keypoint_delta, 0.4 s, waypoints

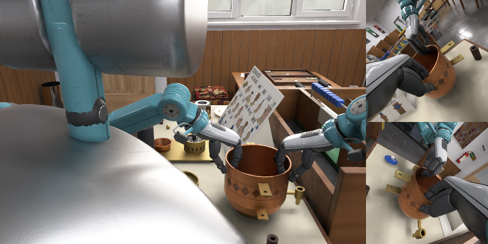R 252 394 578, -12 99 8, -81 -14 56, 2, tips 15 39 124, 24 57 125, 6 57 126. L 108 395 615, 13 99 2, -99 13 -10, 0, tips 15 -39 124, 23 -52 125, 6 -52 125. Base. Camera 529, 0 40 92, 100 1 0

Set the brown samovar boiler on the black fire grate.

R500497500496499502504500497t503524488i497487495m499486493 L500496500t502484494i498509496m499510495 B500500500
